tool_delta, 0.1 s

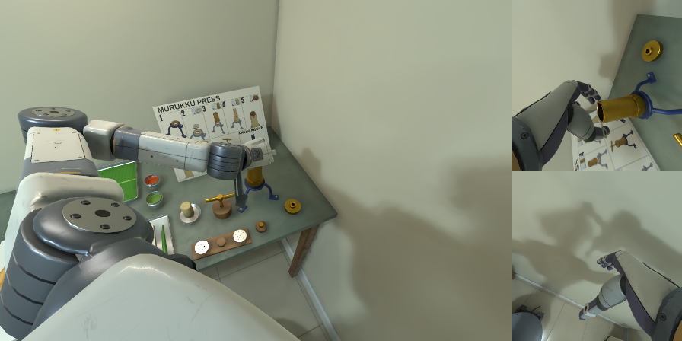R 306 168 -17, 0 100 0, 93 0 37, 96, tips 15 -12 123, 21 106 124, 4 106 125, -13 107 122, -28 104 102. L -5 482 489, -20 72 67, -95 2 -31, 58, tips 15 -10 124, 24 -83 125, 7 -84 125, -10 -40 65, -22 -39 59. Base. Head 39 47. Camera 684, 0 74 68, 100 0 0

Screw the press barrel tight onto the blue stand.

R500500500t500500500 L499500500482525478501t500500500i500499500m500500500r500500501l500500500 B500500500
